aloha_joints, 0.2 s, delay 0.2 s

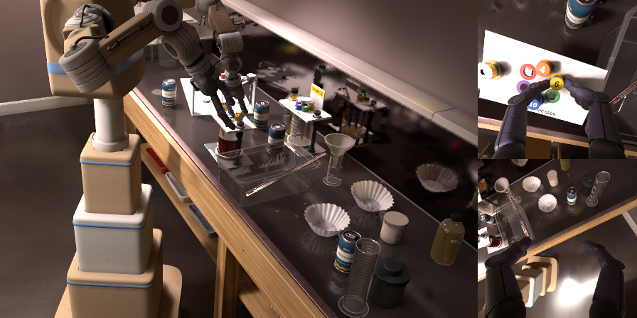R joints 100 80 -69 117 -84 3 -139, 415 -421 486, 54 17 -82, 3 -98 -18, 84, tips 0 -51 146, 0 50 146. L joints 89 5 -125 75 -61 -4 -64, 448 177 190, 15 14 -98, 69 -73 0, 19, tips 0 17 146, 0 -18 147. Torso joints 748. Base. Camera 395 -1637 1059, 3 86 -50, 100 0 7
[1.545, 0.082, -2.176, 1.304, -1.062, -0.068, -1.117, 0.15, 0.000, 0.017, 0.146, 0.000, -0.018, 0.147, 1.747, 1.398, -1.208, 2.049, -1.465, 0.056, -2.426, 0.67, 0.000, -0.051, 0.146, 0.000, 0.050, 0.146, 0.748, 0.000, 0.000, 0.000]

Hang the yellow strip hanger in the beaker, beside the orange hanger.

[1.545, 0.082, -2.176, 1.304, -1.062, -0.069, -1.118, 0.25, 0.000, 0.025, 0.146, 0.000, -0.023, 0.147, 1.747, 1.398, -1.208, 2.050, -1.466, 0.056, -2.426, 0.67, 0.000, -0.051, 0.146, 0.000, 0.050, 0.146, 0.748, 0.000, 0.000, 0.000]
